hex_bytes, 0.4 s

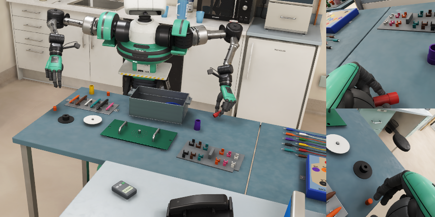R -468 777 1767, 1 100 0, 7 0 -100, 25, tips 15 27 125, 24 67 126, 6 66 125, -10 40 66, -21 39 60. L 328 863 1712, -31 94 -15, -43 0 90, 5, tips 16 -32 124, 16 -61 125, 7 -44 66, -10 -41 59, -22 -41 53. Base. Camera 1750, 3 45 89, 100 -6 0

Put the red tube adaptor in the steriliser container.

800800800800800800BDD8008008008008008008008008008008008008008008008AE6AE7E58284517FFFFF8008008008008008008008008008008008007F67F680C800800800
